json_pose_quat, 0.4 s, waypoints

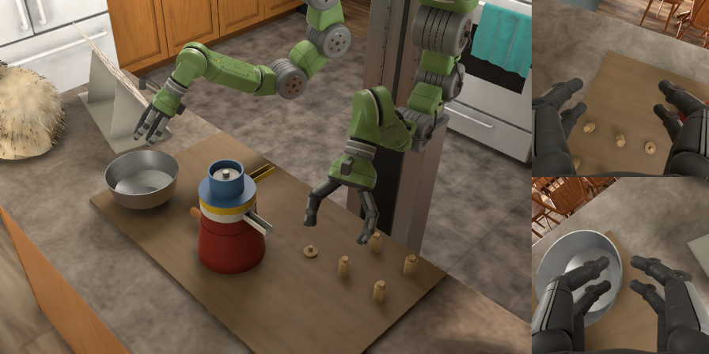R 593 -355 152, 63 -18 -75, -51 -83 -23, 26, tips 19 -21 147, 18 21 147, -18 21 147, -18 -21 147. L 572 320 246, 60 21 -77, 33 -94 0, 95, tips 19 56 146, 18 -55 147, -18 -56 147, -18 56 146. Base. Camera 1249 840 1057, -53 -57 -63, -72 69 -1
{"right": {"position": [0.593, -0.355, 0.152], "rotation": [0.012, -0.889, 0.292, -0.352], "gripper": 0.026, "thumb": [0.019, -0.021, 0.147], "index": [0.018, 0.021, 0.147], "middle": [-0.018, 0.021, 0.147], "ring": [-0.018, -0.021, 0.147]}, "left": {"position": [0.572, 0.320, 0.246], "rotation": [0.056, -0.927, -0.160, -0.335], "gripper": 0.095, "thumb": [0.019, 0.056, 0.146], "index": [0.018, -0.055, 0.147], "middle": [-0.018, -0.056, 0.147], "ring": [-0.018, 0.056, 0.146]}, "base": [0.000, 0.000, 0.000]}

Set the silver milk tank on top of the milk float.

{"right": {"position": [0.608, -0.350, 0.097], "rotation": [0.012, -0.891, 0.293, -0.348]}, "left": {"position": [0.572, 0.319, 0.246], "gripper": 0.096, "index": [0.018, -0.056, 0.147], "middle": [-0.018, -0.055, 0.146]}}
